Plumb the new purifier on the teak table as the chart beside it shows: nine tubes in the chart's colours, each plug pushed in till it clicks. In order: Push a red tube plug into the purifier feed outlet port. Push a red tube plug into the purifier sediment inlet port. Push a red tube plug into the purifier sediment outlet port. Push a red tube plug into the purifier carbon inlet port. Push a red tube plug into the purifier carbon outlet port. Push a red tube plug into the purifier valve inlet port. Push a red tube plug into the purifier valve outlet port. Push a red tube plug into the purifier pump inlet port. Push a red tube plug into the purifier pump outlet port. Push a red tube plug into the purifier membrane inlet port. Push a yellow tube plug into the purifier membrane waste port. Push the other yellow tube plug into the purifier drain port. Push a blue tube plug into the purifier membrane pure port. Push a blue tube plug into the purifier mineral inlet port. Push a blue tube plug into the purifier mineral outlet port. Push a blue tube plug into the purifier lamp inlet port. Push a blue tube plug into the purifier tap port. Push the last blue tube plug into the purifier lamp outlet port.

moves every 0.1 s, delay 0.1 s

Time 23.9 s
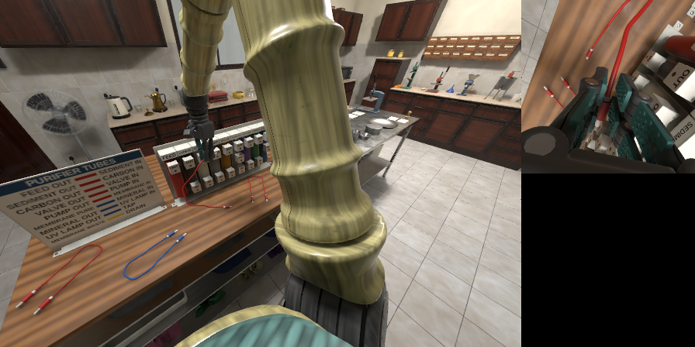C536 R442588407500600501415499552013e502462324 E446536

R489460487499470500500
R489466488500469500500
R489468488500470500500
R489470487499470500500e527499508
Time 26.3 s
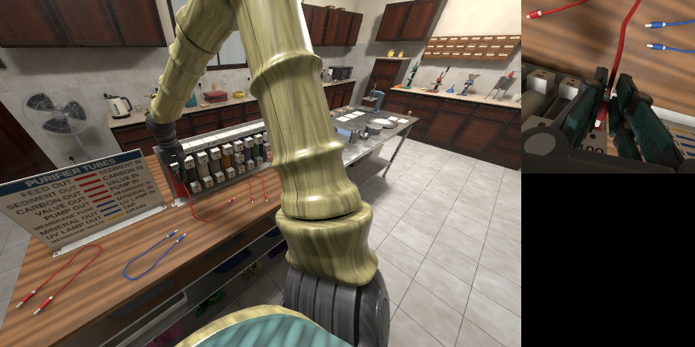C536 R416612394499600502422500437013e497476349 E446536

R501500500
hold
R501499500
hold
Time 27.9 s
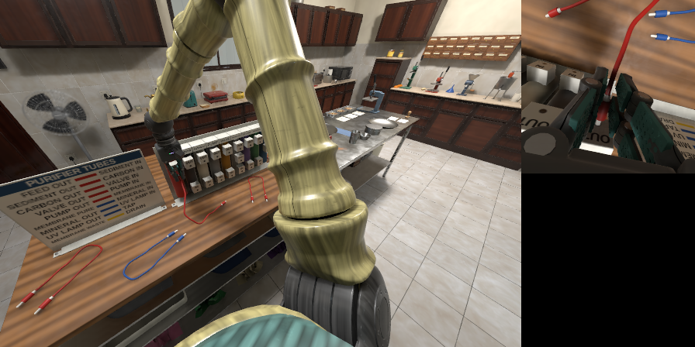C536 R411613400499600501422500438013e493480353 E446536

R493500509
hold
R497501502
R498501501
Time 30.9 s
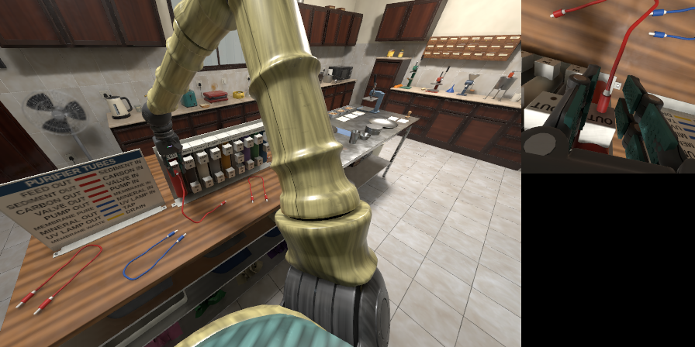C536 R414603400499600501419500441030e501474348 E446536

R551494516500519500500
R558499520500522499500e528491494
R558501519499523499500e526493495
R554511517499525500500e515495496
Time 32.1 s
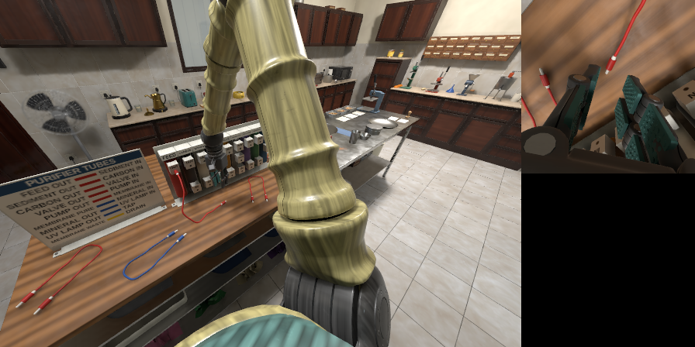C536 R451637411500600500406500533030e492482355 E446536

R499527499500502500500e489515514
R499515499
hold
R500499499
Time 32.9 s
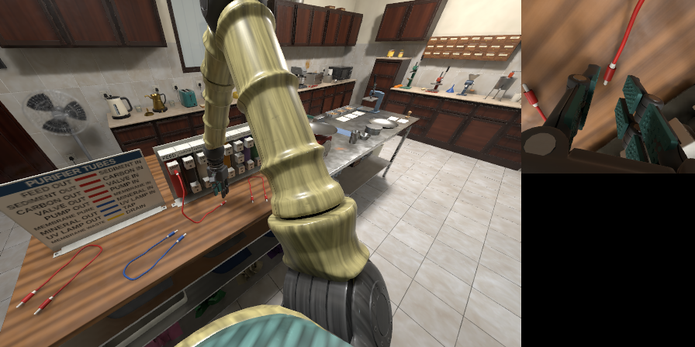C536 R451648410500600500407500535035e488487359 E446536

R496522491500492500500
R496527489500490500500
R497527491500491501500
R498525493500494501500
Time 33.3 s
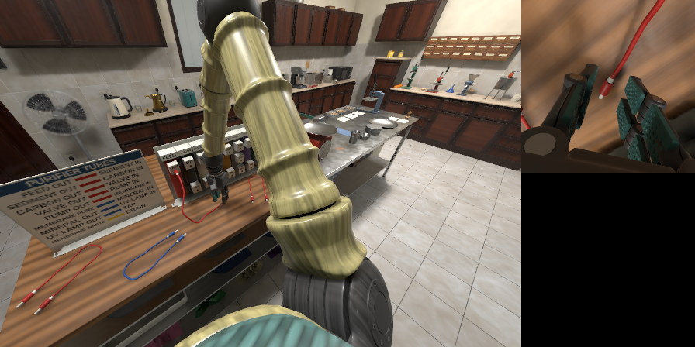C536 R450658406500600500403500523035e484494364 E446536

R499520496
R499515498
R500508499
hold
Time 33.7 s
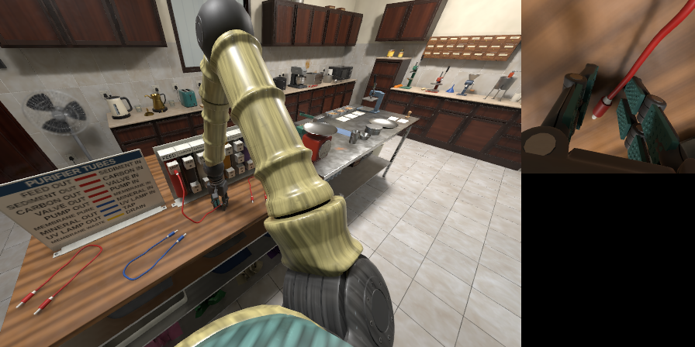C536 R449666405499600500402500519035e482498367 E446536

hold
hold
hold
hold
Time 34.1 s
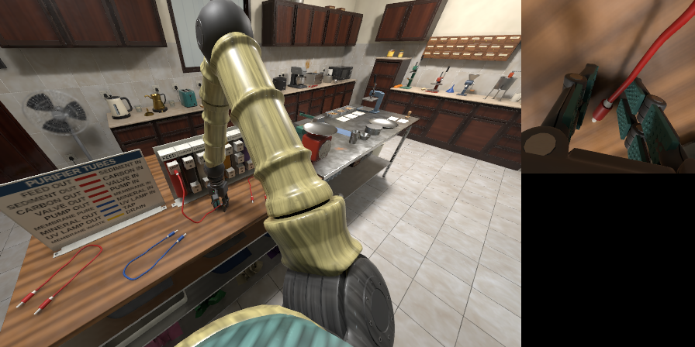C536 R449666405499600500402499519035e482498367 E446536

R499500500
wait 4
R500499500500500500465
hold
hold
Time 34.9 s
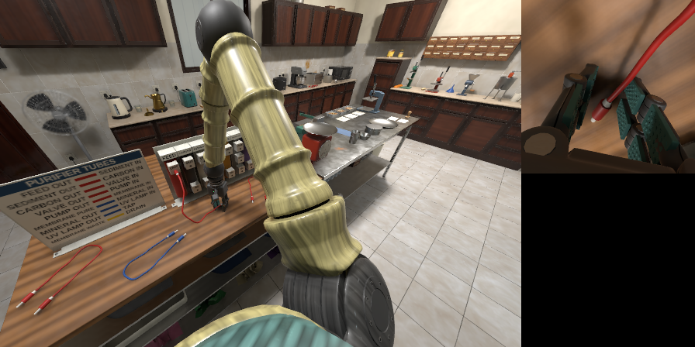C536 R449666405499600500402499519027e482498367 E446536

hold
hold
hold
hold
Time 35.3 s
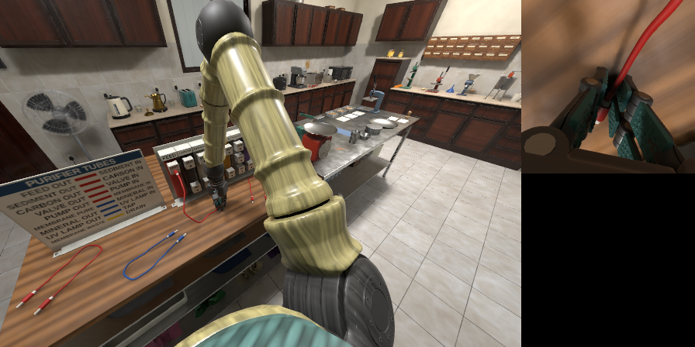C536 R449666405499600500402499519013e482498367 E446536

hold
hold
R499495500503493499500
R498490502505487499500
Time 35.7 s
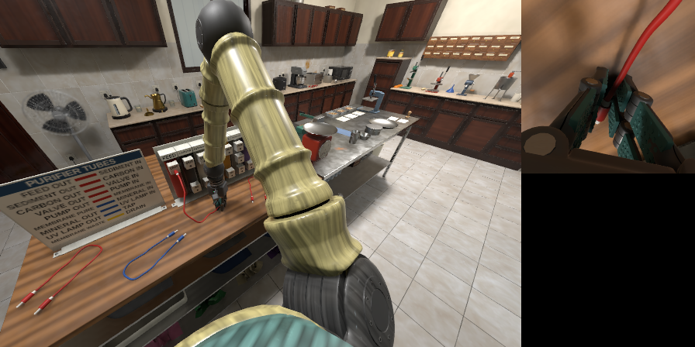C536 R449666405500600501401499515013e481498366 E446536

R497485503507481499500
R497483505509476499500
R496481506510473501500
R496480506510472502500
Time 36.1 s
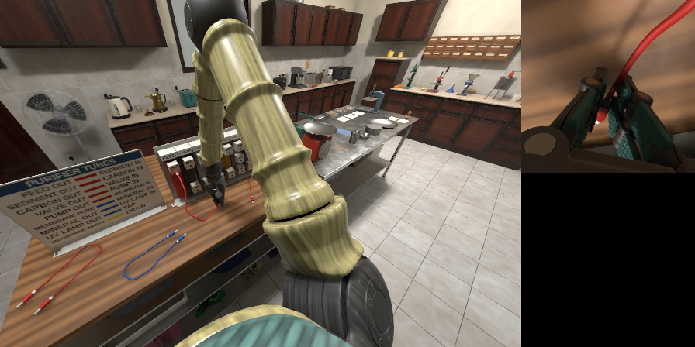C536 R448658408497599513402499480013e481492360 E446536

R497481506510473502500
R496482506509474503500
R495487506507477504500
R495493507505482503500
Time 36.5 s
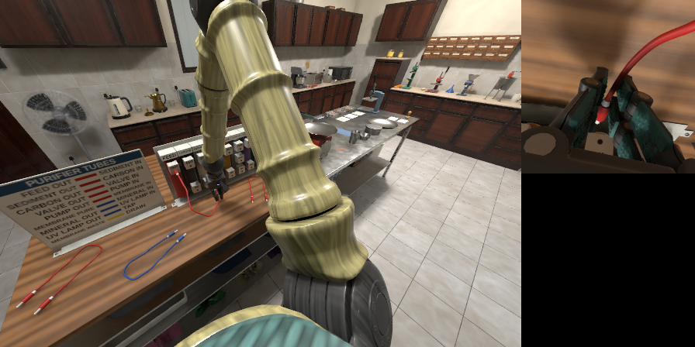C536 R446651411485596523417500444013e487486358 E446536

R492501510503490502500
R490506511
R493505507
R498501503
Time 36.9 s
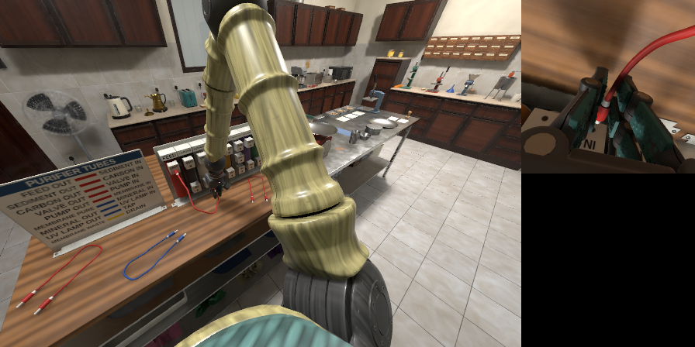C536 R442652414481595524422500437013e489489361 E446536

hold
hold
hold
R497501503
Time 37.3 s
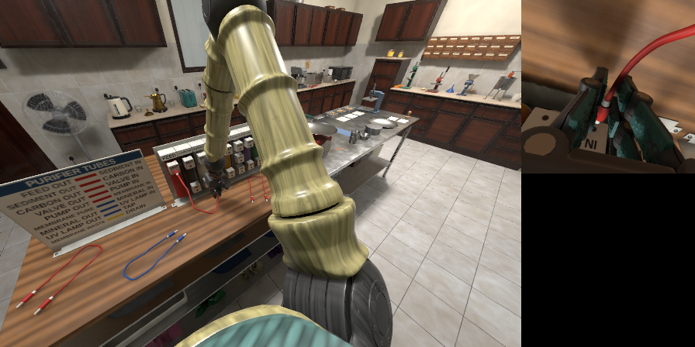C536 R442652415481595524422500437013e489489361 E446536

R494501506
R494501507
R495500506
R496499504
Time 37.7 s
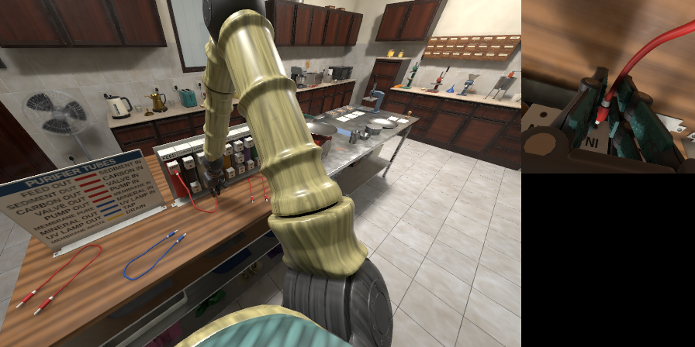C536 R440653417481595524422500437013e488490363 E446536

R496499504
R495499505
R494499507
R489499513
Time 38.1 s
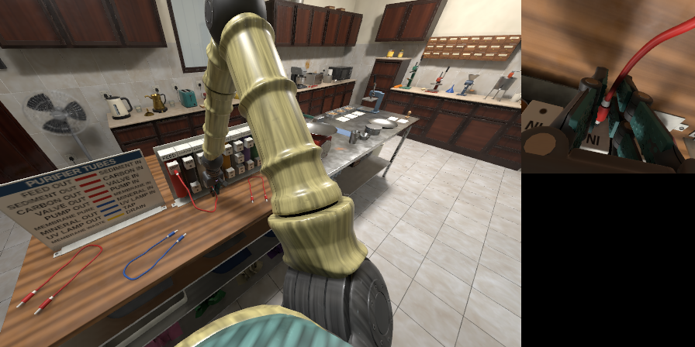C536 R439653419482596523422500437013e489491365 E446536

R485500518e503508509
R486500517e502506507
Re498504502
R493501506
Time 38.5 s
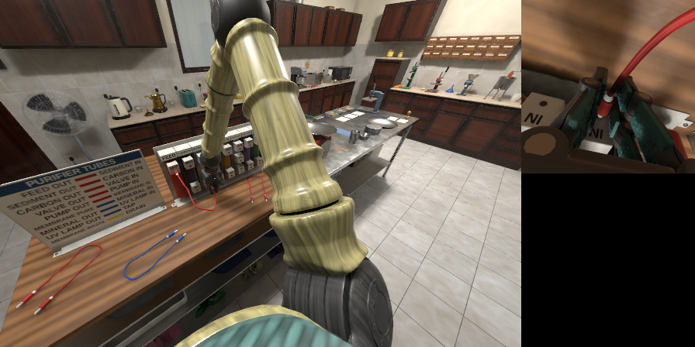C536 R436652422482596522422500437013e490493367 E446536

R495501505
hold
R495501505501499501500
hold
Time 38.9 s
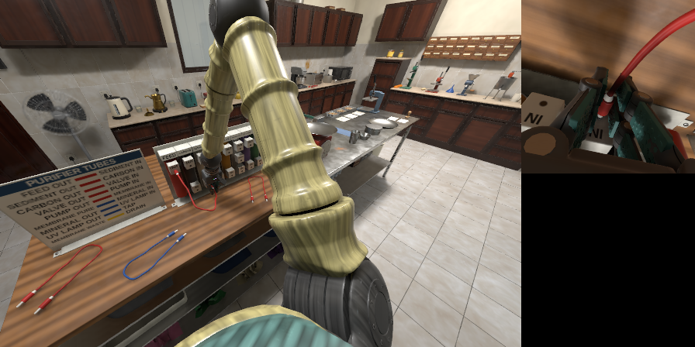C536 R437652421482596523422500437013e490492366 E446536

hold
R497501502
R500501499
R500499498
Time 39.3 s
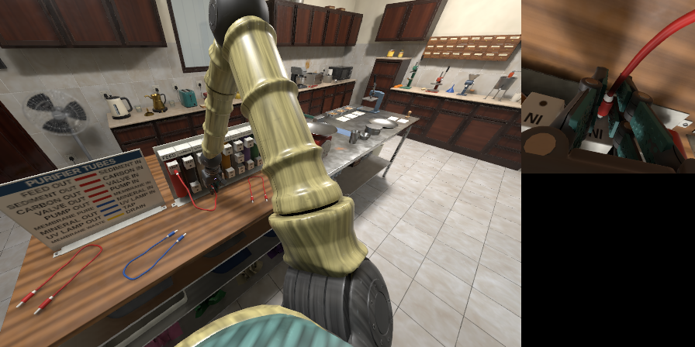C536 R437652421481595524423500437013e490492365 E446536

R500498500
R498497503
R496498505
R494499507
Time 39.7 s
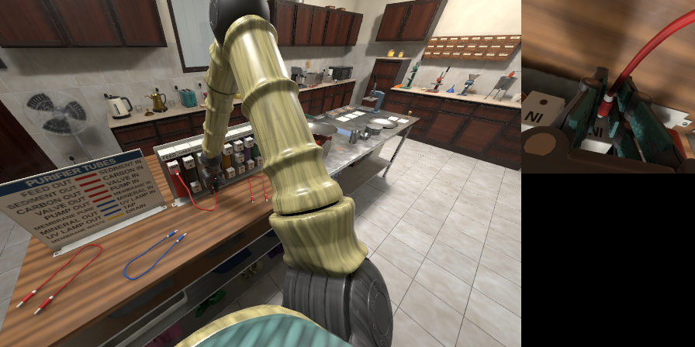C536 R437652422481595524422500437013e490492366 E446536

R492500507
R492500507
R492500508
R492500508501500501500
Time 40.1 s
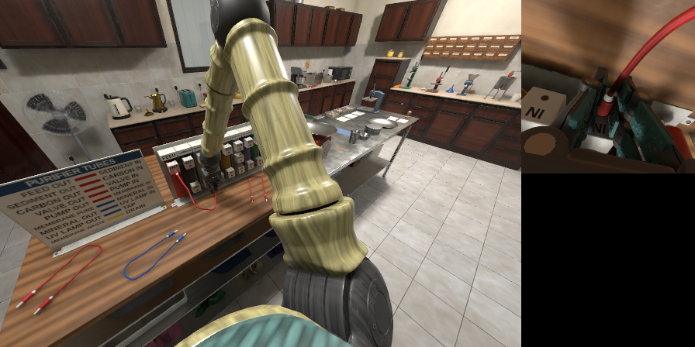C536 R435652424482596523422500437013e490493367 E446536

hold
R494500505
R496500504
hold
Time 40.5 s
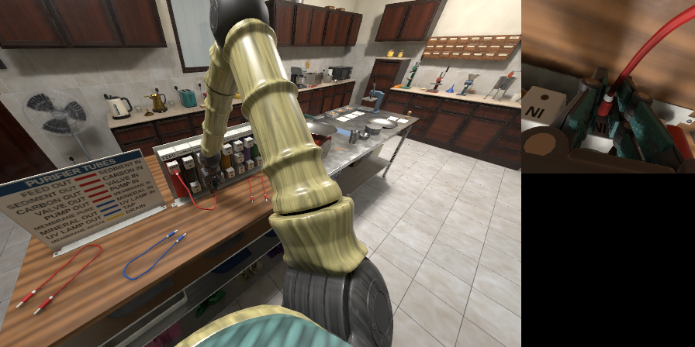C536 R436652423481595524422500437013e490493366 E446536

hold
R499500500500500500500
hold
hold
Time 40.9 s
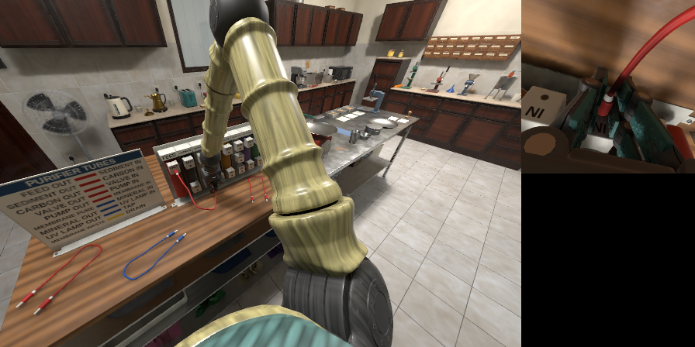C536 R436652423481595524422500437013e490492366 E446536

hold
R500499499
hold
R500499499500500500500
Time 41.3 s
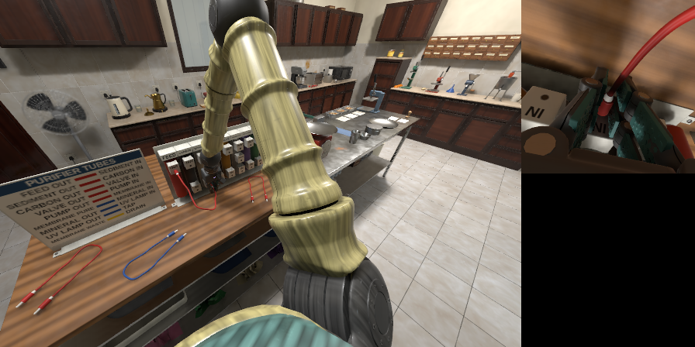C536 R436652423481595524422500437013e490492366 E446536

hold
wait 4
R500499499500500500514
R500499499500500500513
hold
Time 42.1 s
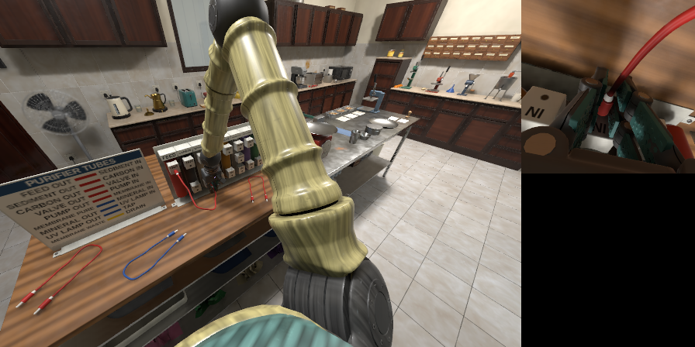C536 R436652423481595524422500437021e490492366 E446536

hold
R500500500
hold
hold
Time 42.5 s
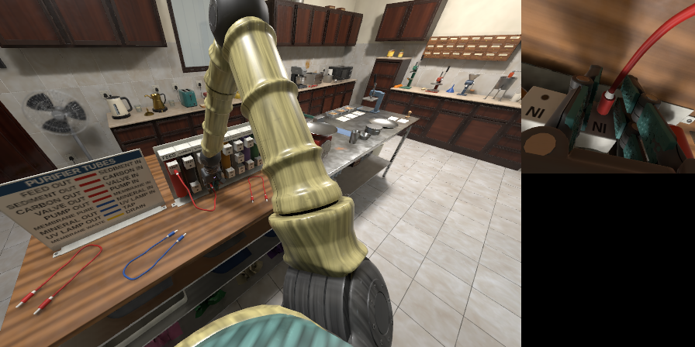C536 R436652423481595524422500437026e490492366 E446536

R501501497498499499500
R502503494496499498500
R502503496
hold
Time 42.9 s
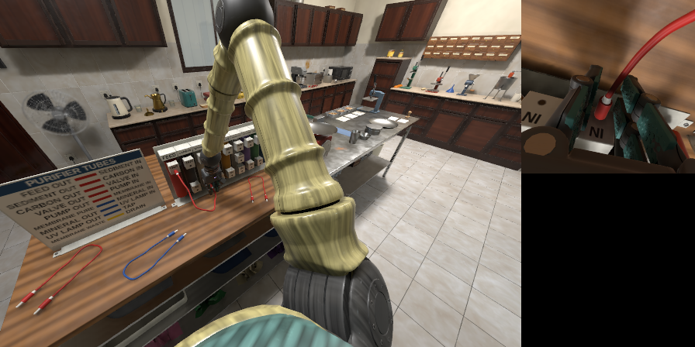C536 R436653421482596520423499437026e492493368 E446536

hold
R500499499
R501499500500500500474
R500500500
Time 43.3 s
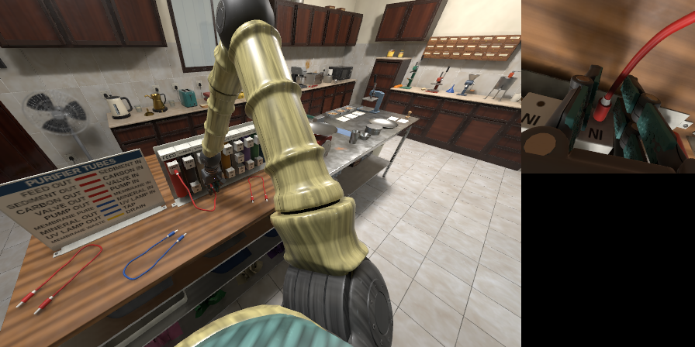C536 R437653422483596520423499437025e493493368 E446536

hold
hold
hold
hold
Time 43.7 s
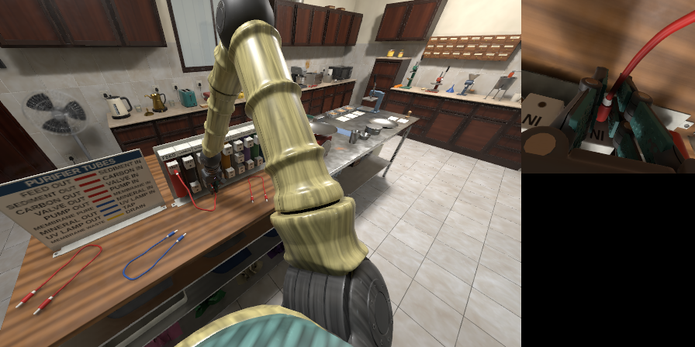C536 R437653422483596520422499437013e492493368 E446536

hold
R498499501
R497499503
R494499505
R492499508
R493499507
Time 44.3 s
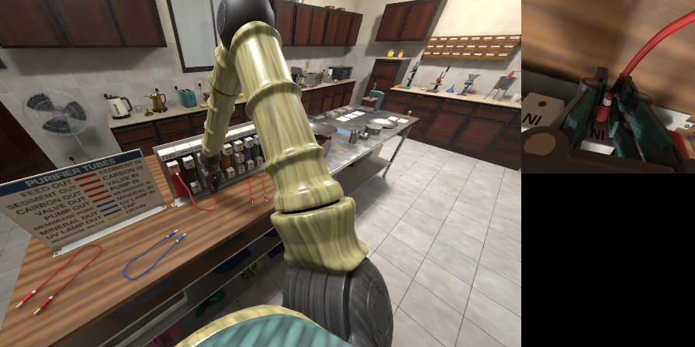C536 R436653423483597520422500437013e492494369 E446536

hold
R496499503
hold
R497499502
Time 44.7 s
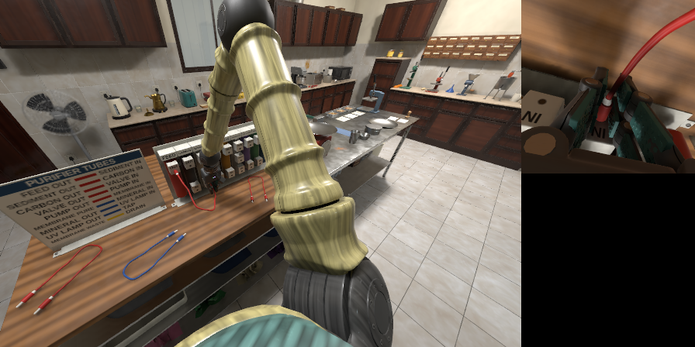C536 R436653423483597520422500437013e492494369 E446536

hold
hold
R499500500500500500500
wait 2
R499500500
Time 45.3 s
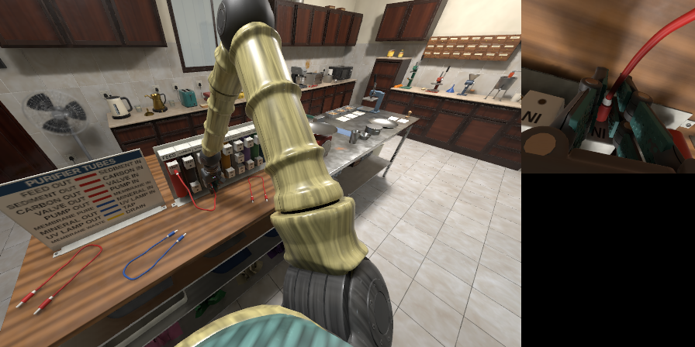C536 R436653423483596520422500437013e493494369 E446536

R500500500
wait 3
R500500499500500500517
hold
hold
R500499500
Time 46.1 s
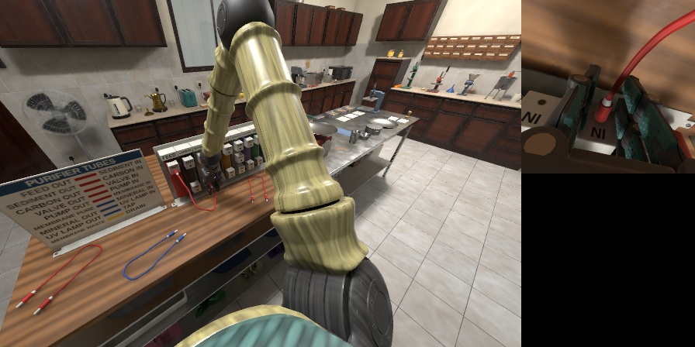C536 R436653423483596520422500437030e493494369 E446536

R500496499
R501485497
R503471494
R505456491498500498500
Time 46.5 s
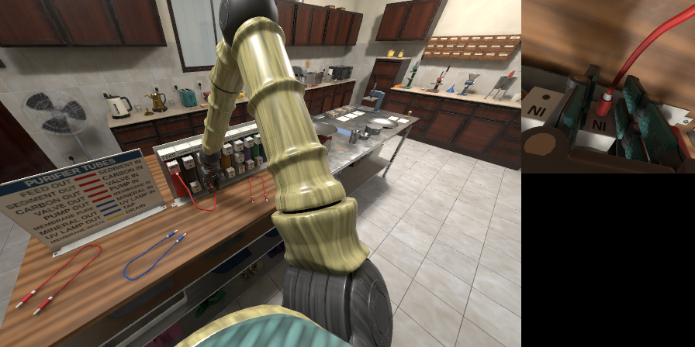C536 R437646421483596520422499437030e497490365 E446536

R507446490496500496500
R506440491494500495500
R505437493493500495500e544480486
R505435493493499495500e541483486
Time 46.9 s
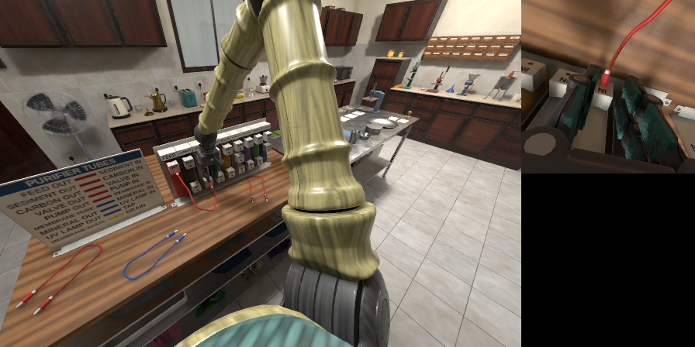C536 R440621418489599513423500437030e514479359 E446536

R508437494493497494500e536486487
R514447496494488494500
R520461499495479495500
R525481503497473497500
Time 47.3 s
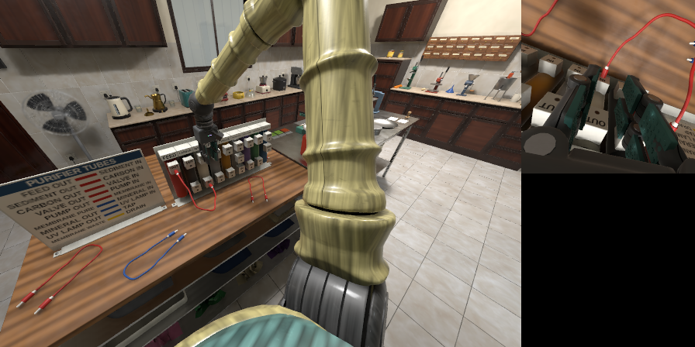C536 R446598417495600504435500424030e532475356 E446536

R526496505499470499500
R525503504499469499500e543520518
R525502504499469498500e541521517
R525502504500469499500e539521514
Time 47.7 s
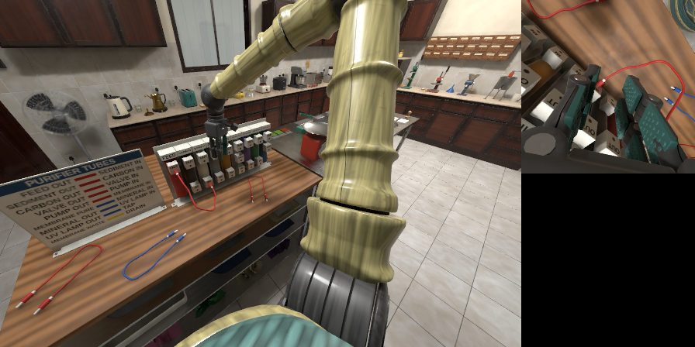C536 R456597418495600501470499404030e546481361 E446536

R525502504500470499500e532515507
R525502504500471499500e504492489
R523501503500472499500e479472474
R522500502501471499500e473470471
